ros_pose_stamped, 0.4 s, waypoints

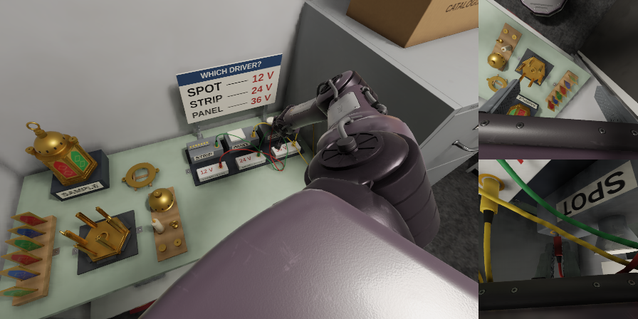R 410 -769 96, 27 -73 -62, 94 35 0, 11. L 470 181 536, 0 0 -100, 0 100 0, 110. Base. Head -50 53. Camera 103 -59 816, 38 -46 -80, -77 -64 0
right_pose: {position: {x: 0.4095, y: -0.7695, z: 0.0964}, orientation: {x: 0.514, y: 0.739, z: -0.250, w: 0.356}}
right_gripper: {position: 0.0109}
left_pose: {position: {x: 0.4705, y: 0.1812, z: 0.5364}, orientation: {x: 0.000, y: -1.000, z: 0.000, w: 0.001}}
left_gripper: {position: 0.1100}
base: {forward: 0.0000, left: 0.0000, turn_left: 0.000}
head: {pan: -0.875, tilt: 0.928}

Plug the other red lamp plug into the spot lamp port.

right_pose: {position: {x: 0.4090, y: -0.7668, z: 0.0832}, orientation: {x: 0.514, y: 0.739, z: -0.250, w: 0.356}}
right_gripper: {position: 0.0000}
left_pose: {position: {x: 0.4704, y: 0.1821, z: 0.5365}, orientation: {x: 0.000, y: -1.000, z: 0.000, w: 0.000}}
